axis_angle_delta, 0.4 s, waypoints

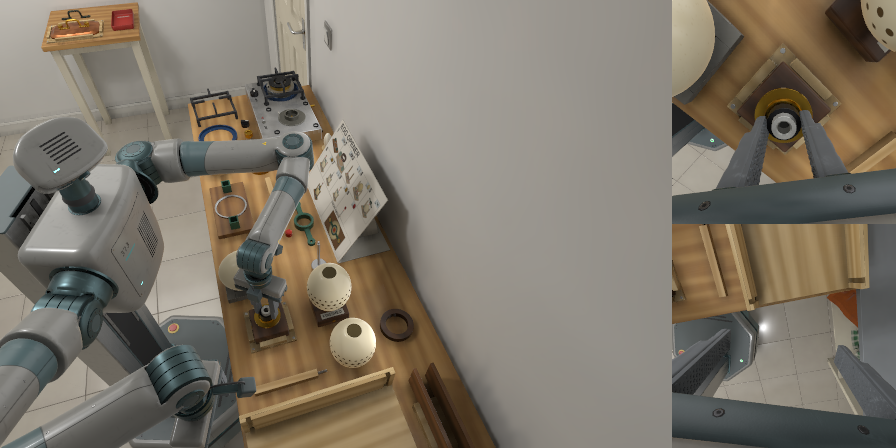R 409 -429 325, 0 0 -100, 0 -100 0, 128. L 431 -57 97, 0 0 -100, 95 -32 0, 40. Base. Camera 619 -640 1166, 0 65 -76, 100 2 2

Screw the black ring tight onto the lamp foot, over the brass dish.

right position: 0.0 0.0 -0.1; rotation: -0.84 -0.54 -0.05 0.1
left position: 0.0 0.1 -0.1; rotation: 0.00 0.00 -1.00 55.8; gripper: 3.3
base: 0.0 0.0 -0.1
